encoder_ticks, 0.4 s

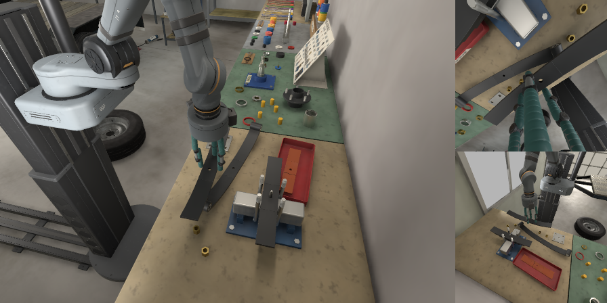R joints -5 23 32 130 13 26 -44, 484 -35 147, -1 14 -99, -1 -99 -14, 53. Torso joints 887. Base. Camera 633 -539 669, -14 72 -68, 98 21 2
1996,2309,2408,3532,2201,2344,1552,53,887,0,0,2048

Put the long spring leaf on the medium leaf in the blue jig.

2039,2233,2424,3269,2018,2607,1641,47,888,0,0,2048
